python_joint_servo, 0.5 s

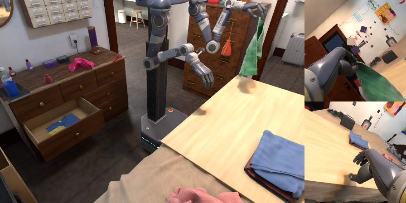R joints -24 -9 21 125 -5 -67 21, 439 -207 649, 24 8 -97, 94 -25 22, 42, tips 14 19 124, 21 75 126, 4 75 126, -13 76 122, -28 78 109. L joints 3 39 14 127 23 -85 -14, 523 219 955, 73 -13 -67, -66 12 -74, 0, tips 16 -45 122, 21 -58 126, 4 -57 124, -12 -52 122, -27 -54 109. Torso joints 644. Base. Camera 853 -1168 1231, -54 61 -58, 75 66 0
right.servo_j([-0.412, -0.157, 0.374, 2.179, -0.091, -1.167, 0.362])
right.gripper.move(0.042)
right.move_thumb(0.014, 0.019, 0.124)
right.move_index(0.021, 0.075, 0.126)
right.move_middle(0.004, 0.075, 0.126)
right.move_ring(-0.013, 0.076, 0.122)
right.move_little(-0.028, 0.078, 0.109)
left.servo_j([0.060, 0.675, 0.244, 2.220, 0.407, -1.478, -0.245])
left.gripper.move(0.000)
left.move_thumb(0.016, -0.045, 0.122)
left.move_index(0.021, -0.058, 0.126)
left.move_middle(0.004, -0.057, 0.124)
left.move_ring(-0.012, -0.052, 0.122)
left.move_little(-0.027, -0.054, 0.109)
torso.move(0.644)
base.move(0.000, 0.000, 0.000)

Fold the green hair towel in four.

right.servo_j([-0.363, -0.136, 0.424, 2.133, 0.188, -1.141, 0.308])
right.gripper.move(0.045)
right.move_thumb(0.015, 0.017, 0.124)
right.move_index(0.021, 0.078, 0.126)
right.move_middle(0.004, 0.078, 0.126)
right.move_ring(-0.013, 0.077, 0.122)
right.move_little(-0.028, 0.080, 0.109)
left.servo_j([0.130, 0.700, 0.295, 2.151, 0.664, -1.540, -0.352])
left.move_thumb(0.017, -0.057, 0.117)
left.move_index(0.020, -0.046, 0.122)
left.move_middle(0.004, -0.054, 0.123)
left.move_little(-0.027, -0.053, 0.109)
